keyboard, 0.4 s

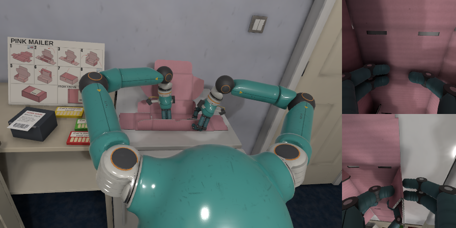R 168 594 820, -35 93 8, 11 12 -99, 12, tips 0 -16 127, 12 13 129, -12 14 129. L 46 625 869, 14 99 -2, -8 4 100, 31, tips 0 24 128, 12 -23 129, -12 -24 131. Base. Camera 627, 6 55 83, 99 -11 0

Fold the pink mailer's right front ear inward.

R> d18 r38 w2 i2 z27 thumb 0 -11 3 index 0 11 2 middle 0 10 2
